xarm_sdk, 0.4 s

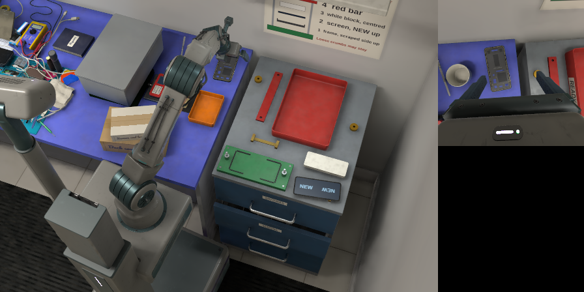R 721 -18 118, 46 -6 -89, 7 -99 11, 110. Base. Camera -461 -603 1689, 44 25 -86, 43 -90 -4
arm.set_servo_cartesian([721.2, -18.2, 118.4, 173.1, -26.9, 7.3])
arm.set_gripper_position(850)
base.move(0.0, 0.0, 0.0)

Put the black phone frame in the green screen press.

arm.set_servo_cartesian([742.9, -0.6, 74.0, 178.8, -27.2, 9.9])
base.move(0.1, 0.0, 0.0)
